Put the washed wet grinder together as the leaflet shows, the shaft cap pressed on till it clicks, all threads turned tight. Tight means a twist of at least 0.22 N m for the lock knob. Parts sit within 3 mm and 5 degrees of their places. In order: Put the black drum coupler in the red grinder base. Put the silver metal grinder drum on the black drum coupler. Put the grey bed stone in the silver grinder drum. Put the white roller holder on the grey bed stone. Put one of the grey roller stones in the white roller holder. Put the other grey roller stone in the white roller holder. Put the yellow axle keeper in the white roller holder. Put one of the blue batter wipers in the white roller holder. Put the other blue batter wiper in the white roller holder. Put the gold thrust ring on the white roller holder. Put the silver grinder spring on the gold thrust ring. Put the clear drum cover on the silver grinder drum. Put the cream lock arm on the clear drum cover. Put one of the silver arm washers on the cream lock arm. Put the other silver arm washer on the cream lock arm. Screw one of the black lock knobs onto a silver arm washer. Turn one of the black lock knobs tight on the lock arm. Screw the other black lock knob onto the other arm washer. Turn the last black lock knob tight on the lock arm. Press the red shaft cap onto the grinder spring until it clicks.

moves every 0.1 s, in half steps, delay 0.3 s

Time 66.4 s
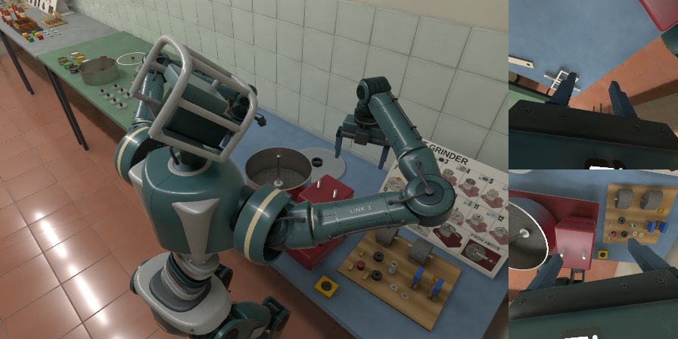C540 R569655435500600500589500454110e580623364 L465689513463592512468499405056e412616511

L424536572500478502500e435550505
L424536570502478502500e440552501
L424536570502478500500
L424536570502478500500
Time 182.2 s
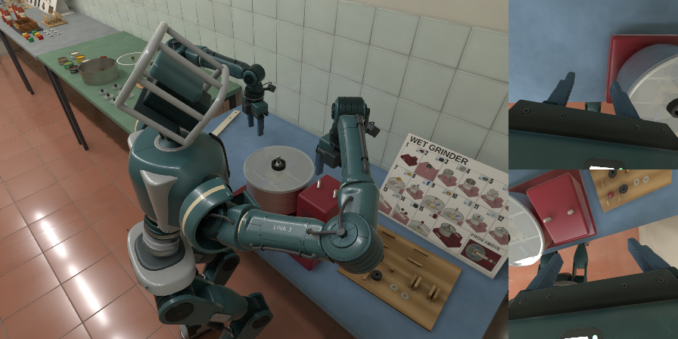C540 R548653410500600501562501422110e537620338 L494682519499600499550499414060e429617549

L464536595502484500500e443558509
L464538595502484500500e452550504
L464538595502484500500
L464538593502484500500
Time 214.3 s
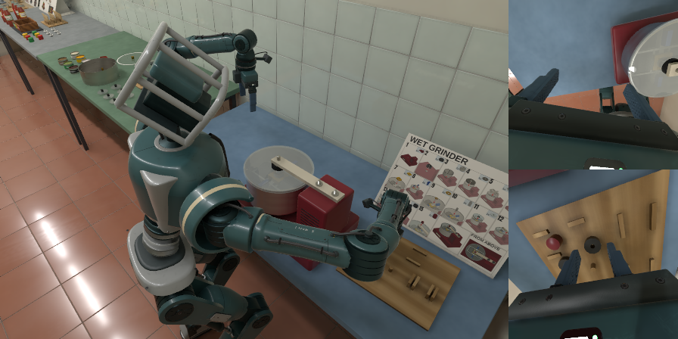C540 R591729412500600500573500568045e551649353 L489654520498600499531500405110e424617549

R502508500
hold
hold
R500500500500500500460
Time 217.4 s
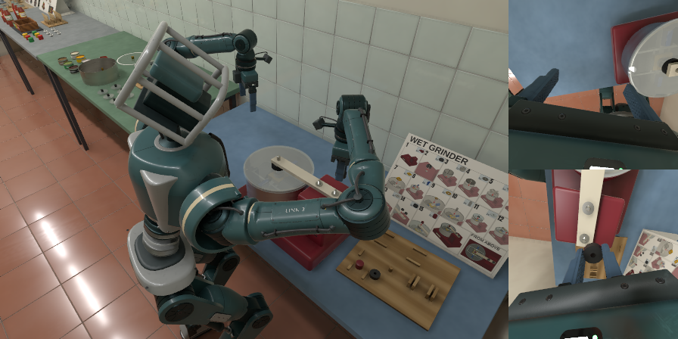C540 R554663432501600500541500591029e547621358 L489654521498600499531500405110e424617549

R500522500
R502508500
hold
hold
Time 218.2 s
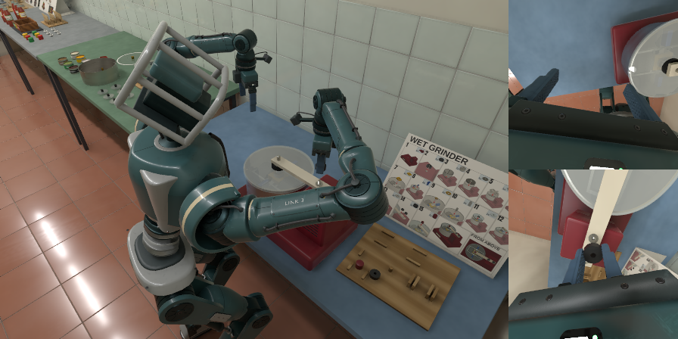C540 R543663438500600500529500596029e547618364 L489654520498600499531500405110e424617549

R500528498
R500516498502500498500
hold
R500502500500500500500
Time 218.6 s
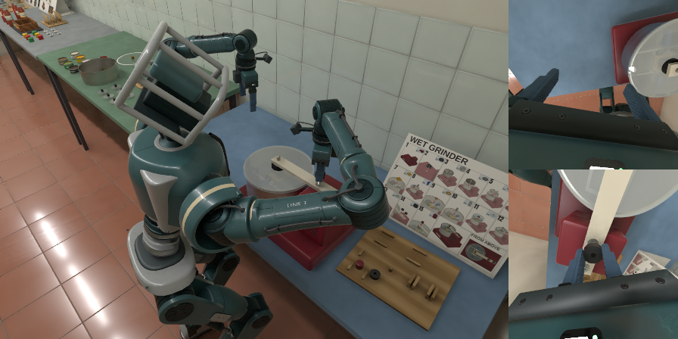C540 R544672438500600499529501596029e549622364 L489654520498600499531500405110e424617549

hold
hold
R500506500
R500512500500506500500e498496500
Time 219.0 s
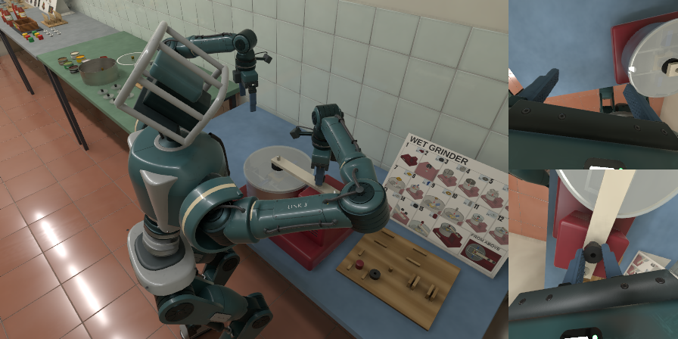C540 R544674438500600500529500596029e549623363 L489654520498600499531500405110e424617549

R500510500500544500500e496490500
R500502500500584500500e494486500
R500500500500604500500
R500500498500608500500
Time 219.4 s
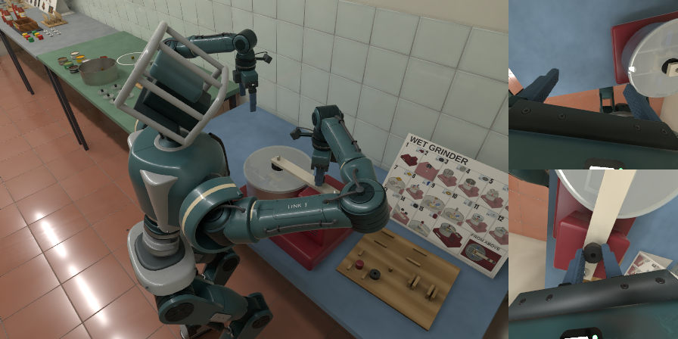C540 R544675438500600500534500594029e549623363 L489654521498600499531500405110e424617549

R500500498500610500500e492480499
R500500498500610500500
R500500498500608500500e490478499
R500500498500608500500
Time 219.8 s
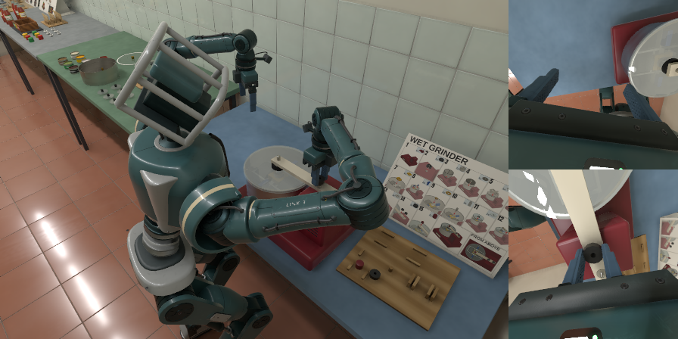C540 R544675438500600500585500553029e548621363 L489654520498600499531500405110e424617549

R500500498500610500500
R500500498500608502500e490478499
R500500498500608500500
R500500498500608500500
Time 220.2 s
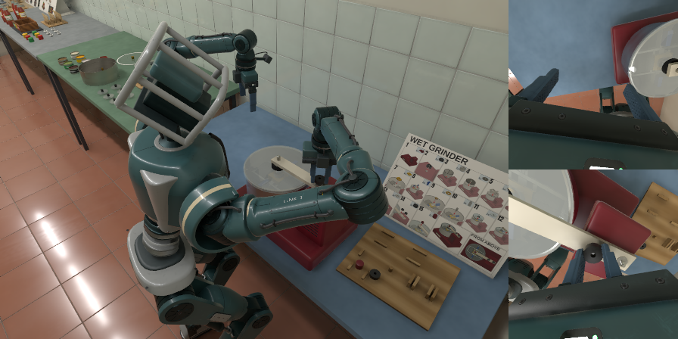C540 R544675438500600500597500476029e546616363 L489654521498600499531500405110e424617549

R500500498502608502500e486478499
R498500498502610500500
R498500498500610500500
R498500498500608500500e486476503
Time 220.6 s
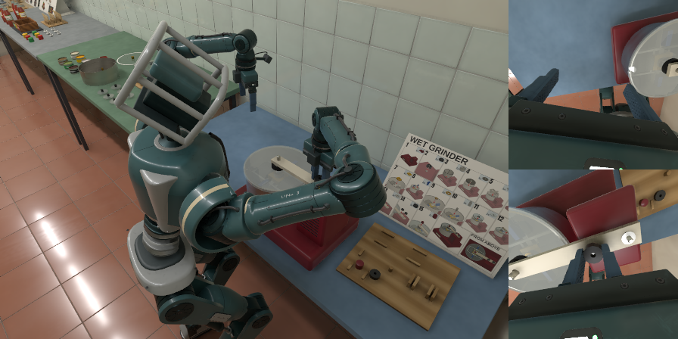C540 R543675438500600501550500414029e544612363 L489654521498600499531500405110e424617549

R498500498502608500500
R498500498502610500500e480470504
R498500500502608500500
R498500500502602500500
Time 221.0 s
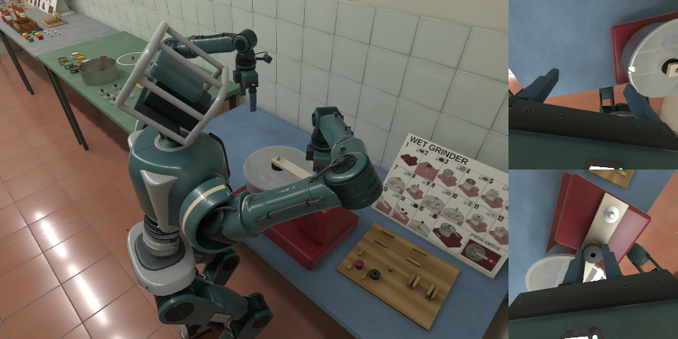C540 R544675438501600501473501404029e541607364 L489654521498600499531500405110e424617549

R498500500502564500500
R498500500502524500500
hold
hold
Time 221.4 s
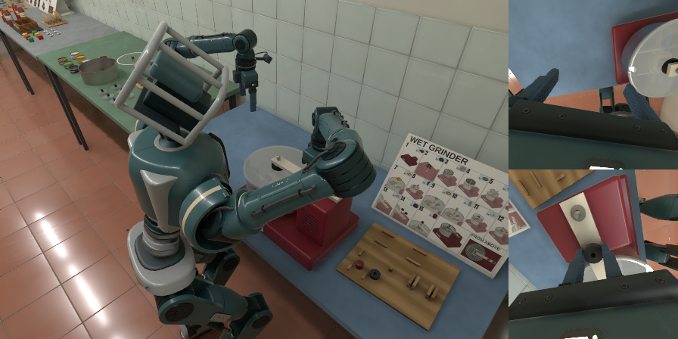C540 R544675438501600501413501451029e537601365 L489654521498600499531500405110e424617549

R498500500502498500512
hold
hold
hold
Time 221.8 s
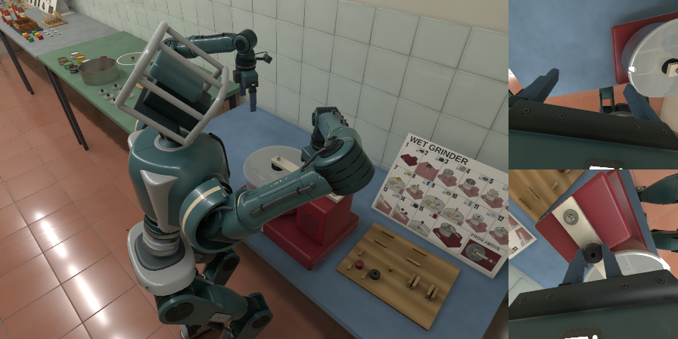C540 R544675438501600501408501461029e537600366 L489654521498600499531500405110e424617549

R500500500500492500500
R500500500500454500500e504506498
R500500500500414500500
R500500498500394500500
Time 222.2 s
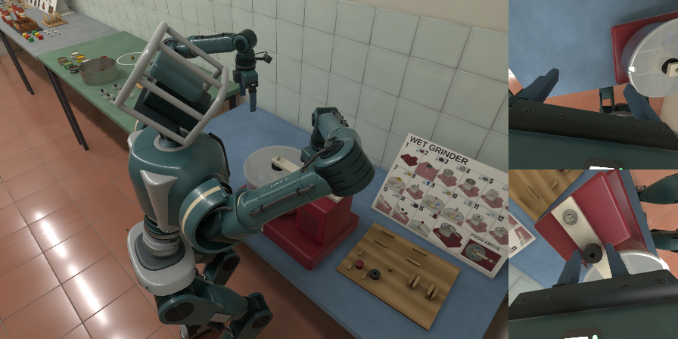C540 R543675438501600501408501461041e537601365 L489654520498600499531500405110e424617549

R500500498500390500500e519528491
R500500500500388500500
R502500500500388498500
R502500498500388498500e512524497
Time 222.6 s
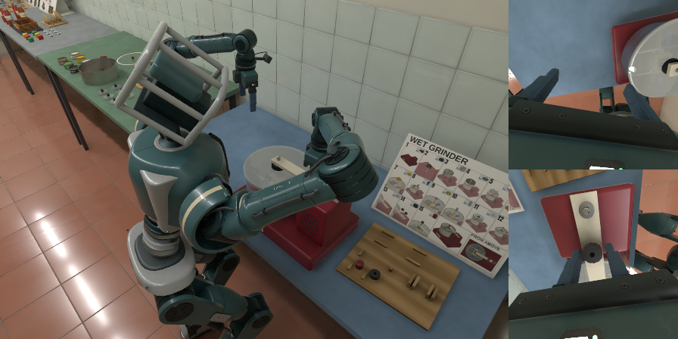C540 R543675438500600501440501420041e539605364 L489654521498600499531500405110e424617549

R500500500500388500500
R500500500498390500500
R502500500498390500500e512520501
R502500500500390500500
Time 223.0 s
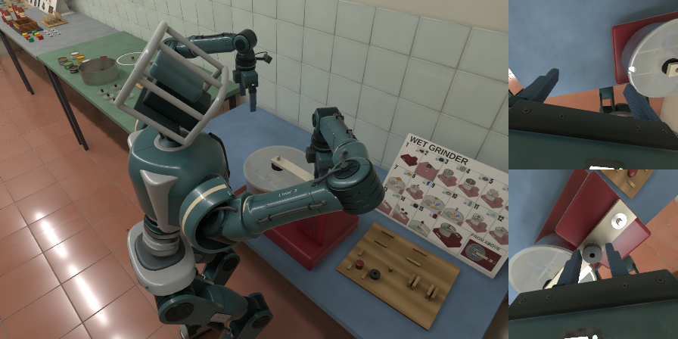C540 R544675438500600501519501402041e543610363 L489654520498600499531500405110e424617549

R500500500500388500500e510520499
R500502500500388500500
R500500502500390500500e508516501
R500500500500390500500
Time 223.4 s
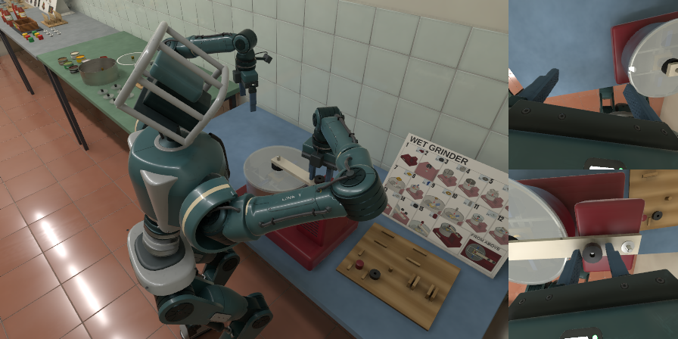C540 R544675438500600501584500446041e546615362 L489654520498600499531500405110e424617549

R500500500500388498500
R500502500500388498500e506516502
R500500502500390500500
R500500502500390500500
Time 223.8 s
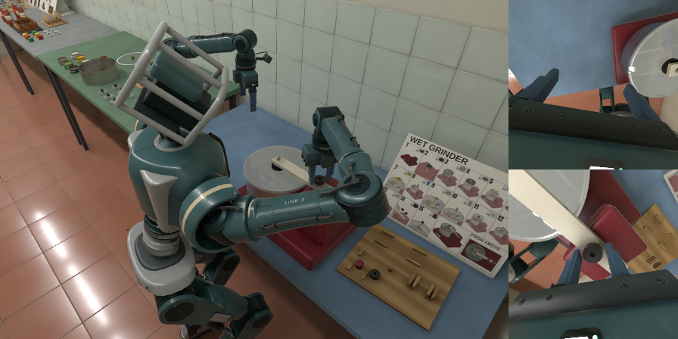C540 R544675438500600500597500526041e548619363 L489654520498600499531500405110e424617549

R500500500500388500500e506514502
R500500500500388500500
R498500500500388498500
R498502500500390498500e504514500
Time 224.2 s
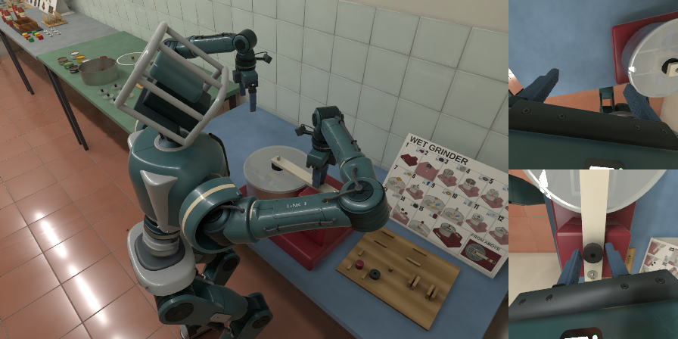C540 R544675438500600500547500588041e549624363 L489654521498600499531500405110e424617549

R500500500500390500500
R500500500500388500500
R500500500500388500500e504512502
R500500500500390500500
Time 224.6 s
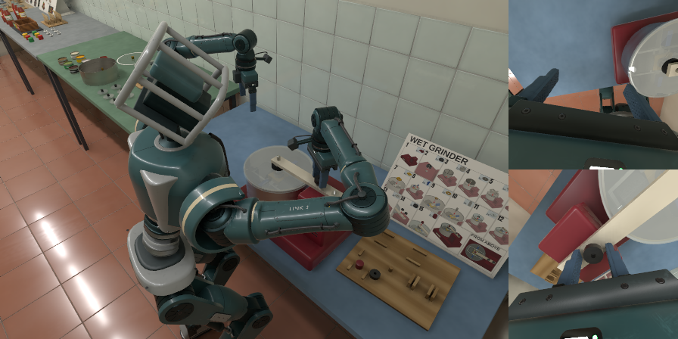C540 R543676438501600500467500594041e550627363 L489654520498600499531500405110e424617549

R500500500500396498500
R500502500500434498500
R500500500500476500500
hold
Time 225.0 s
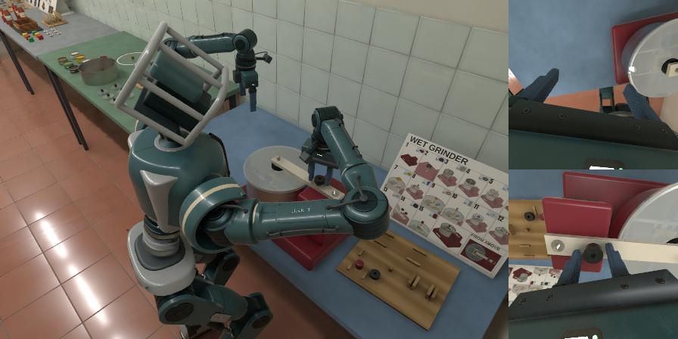C540 R543675438500600501405500531041e551631364 L489654520498600499531500405110e424617549

R500500500500500500460
hold
hold
hold
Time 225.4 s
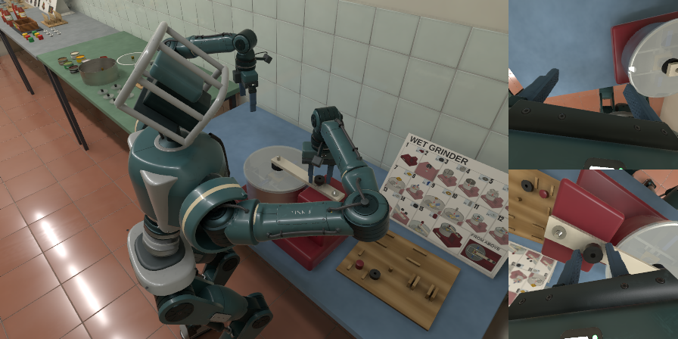C540 R543675438501600501401501512041e552631364 L489654520498600499531500405110e424617549

R498500500500508500500
R498500500500546500500e496486500
R498500500500588502500
R500500500500608502500
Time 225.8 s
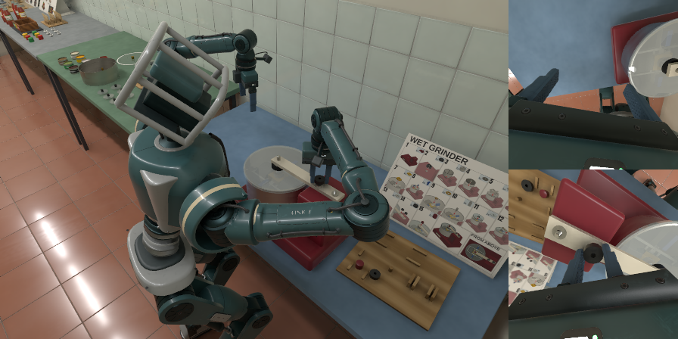C540 R543676438501600501401501511031e552631364 L489654520498600499531500405110e424617549

R500500500500612500500e496484500
R500500500500612500500
R500500500500610502500e494482500
R500500500502610500500
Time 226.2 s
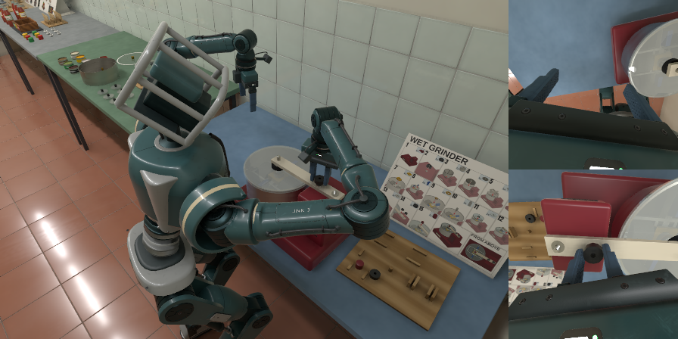C540 R543676438501600500420501561031e551629363 L489654521498600499531500405110e424617549

R500500500502612500500
R500500500500612500500e496486498
R500500500500612500500e494482498
R500500500502612500500
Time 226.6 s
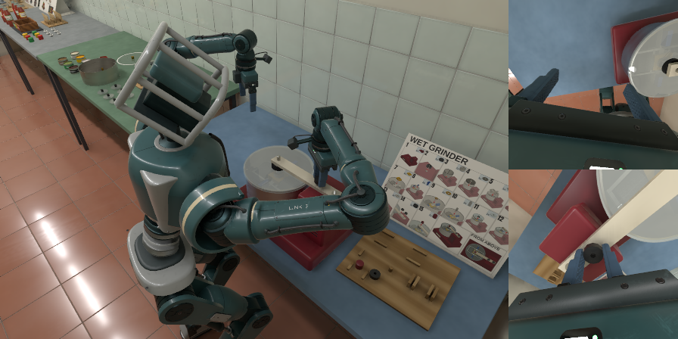C540 R543676438501600500490500599031e550625363 L489654521498600499531500405110e424617549

R500500498502612500500e490478495
R500500498502612500500
R500500498500610500500
R500500498500612500500e492482497
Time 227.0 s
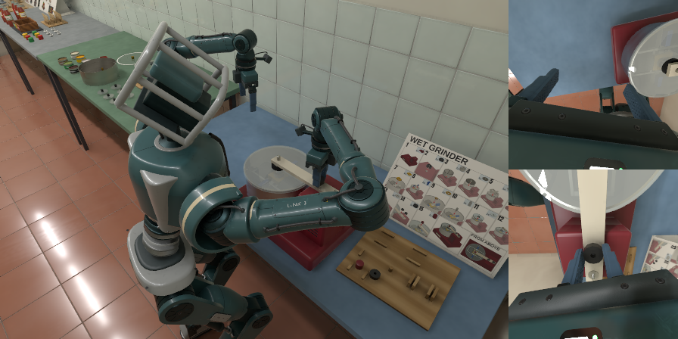C540 R543676438501600500566500575031e549622363 L489654521498600499531500405110e424617549

R500500498500612500500
R500500498500612500500e490480497
R500500498500612500500
R500500498500612500500e488478499
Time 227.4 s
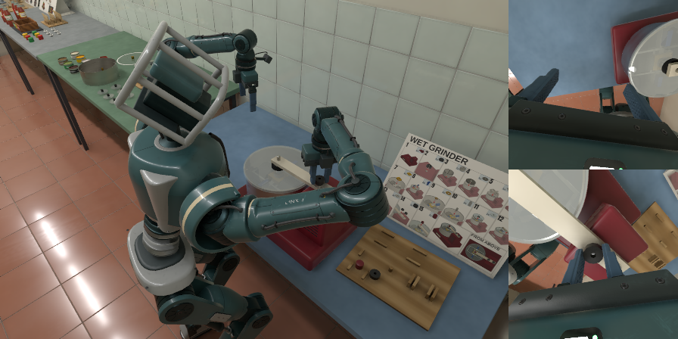C540 R544676438500600500600500503031e547618363 L489654521498600499531500405110e424617549

R500500498500610500500
R498500498500610500500e486476499
R498500498500612500500
R498500498500612500500e486474501
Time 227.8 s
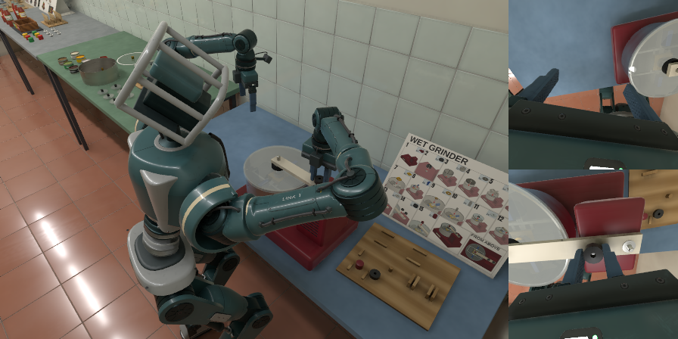C540 R544676438500600501569500428031e545614363 L489654521498600499531500405110e424617549

R498500498502610500500
R498500498502610500500e484472503
R498500500500612500500
R498500500500612500500e479470508
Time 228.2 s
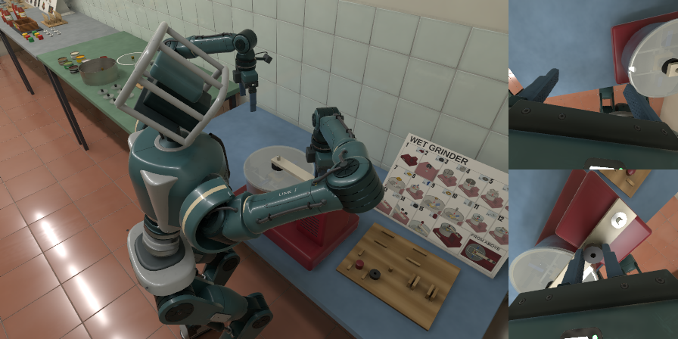C540 R544676438500600501495501400031e542609363 L489654521498600499531500405110e424617549

R498500500502604500500
R498500500502566500500
R498500500500524500500
hold
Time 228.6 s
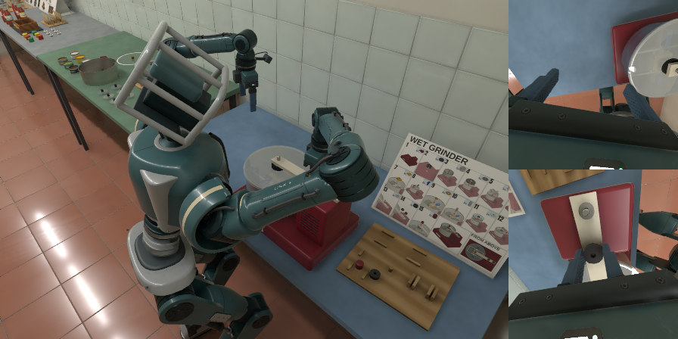C540 R544676438501600501423501436031e539603365 L489654520498600499531500405110e424617549

hold
R498500500500500500510
hold
hold
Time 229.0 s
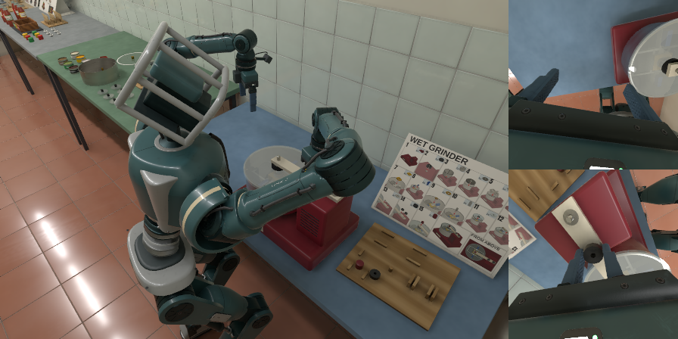C540 R544676438501600501408501461031e537601365 L489654520498600499531500405110e424617549

hold
R500500500500490500500
R500500500500454500500e506510494
R500500500500414500500
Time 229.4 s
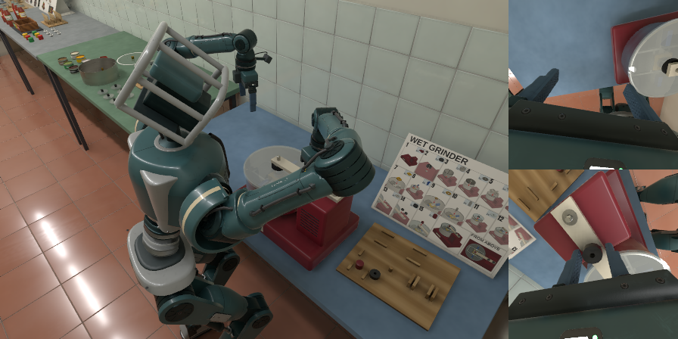C540 R543676438501600501408501461041e537601365 L489654520498600499531500405110e424617549

R500500498500392500500e519526489
R502500498500388500500
R500500498500388500500
R500502500500390500500e514526495
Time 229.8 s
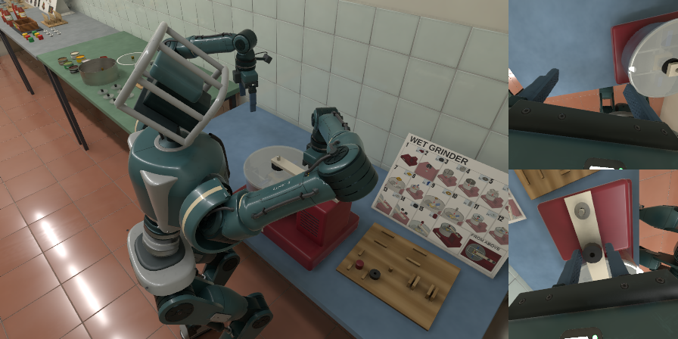C540 R543676438501600501432501426041e539603365 L489654520498600499531500405110e424617549

R500502500500390500500
R500500500500388500500e512522499
R502500500500388500500
R502500500500390500500
